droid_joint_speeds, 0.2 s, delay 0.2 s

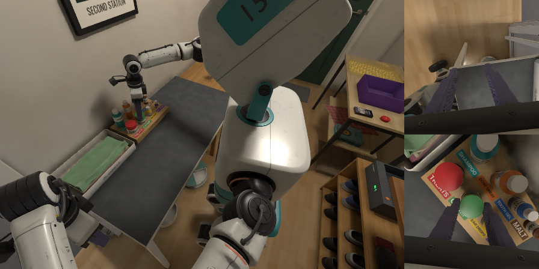R joints 103 33 -105 76 102 -80 9, 574 -199 94, 8 5 -100, 53 -85 0, 45. L joints 106 67 -86 107 -79 105 -62, 413 342 179, 0 0 -100, 97 -23 1, 52. Torso joints 342. Base. Camera 137 394 728, 12 -65 -75, -97 -24 5

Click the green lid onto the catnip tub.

[-0.02, 0.00, 0.00, 0.01, -0.02, 0.02, 0.01, 0.73, 0.00, 0.00, 0.00, 0.00, 0.00, 0.00, 0.00, 0.59, 0.000, 0.000, 0.000, 0.00]
